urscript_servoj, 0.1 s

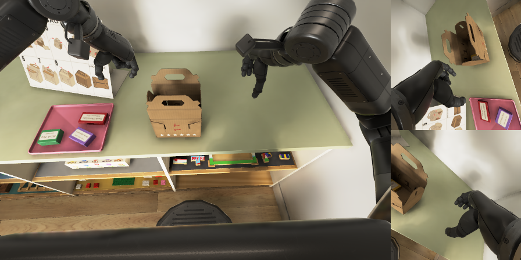R joints 62 43 -42 128 52 -105 54, 431 -172 1053, 0 0 -100, 100 10 0, 70, tips 15 4 124, 21 89 125, 4 90 125, -12 90 121, -27 92 108. L joints 83 47 -63 108 80 -92 -12, 463 201 1062, 9 40 -91, -43 84 33, 43, tips 14 -7 124, 15 -87 125, 6 -44 74, -10 -40 66, -21 -39 60. Torso joints 312. Base. Head -2 57. Camera 75 -2 1388, 52 -2 -85, -4 -100 0
servoj([1.0821, 0.7485, -0.7361, 2.2267, 0.9092, -1.8374, 0.9442]) # right
rq_move(69) # right
set_thumb([0.015, 0.004, 0.124]) # right
set_index([0.021, 0.089, 0.125]) # right
set_middle([0.004, 0.090, 0.125]) # right
set_ring([-0.012, 0.090, 0.121]) # right
set_little([-0.027, 0.092, 0.108]) # right
servoj([1.4539, 0.8128, -1.1003, 1.8787, 1.3919, -1.6092, -0.2169]) # left
rq_move(140) # left
set_thumb([0.014, -0.007, 0.124]) # left
set_index([0.015, -0.087, 0.125]) # left
set_middle([0.006, -0.044, 0.074]) # left
set_ring([-0.010, -0.040, 0.066]) # left
set_little([-0.021, -0.039, 0.060]) # left
set_torso([0.312])
set_base([0.000, 0.000, 0.0000])
set_head([-0.0399, 0.9932])

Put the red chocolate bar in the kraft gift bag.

servoj([1.0831, 0.7479, -0.7364, 2.2258, 0.9089, -1.8380, 0.9438]) # right
set_thumb([0.015, 0.005, 0.124]) # right
set_index([0.021, 0.088, 0.125]) # right
set_ring([-0.012, 0.089, 0.121]) # right
servoj([1.4103, 0.9343, -1.1076, 1.9496, 1.2310, -1.5612, -0.1116]) # left
rq_move(139) # left
set_middle([0.006, -0.044, 0.073]) # left
set_base([0.000, 0.000, -0.0003])
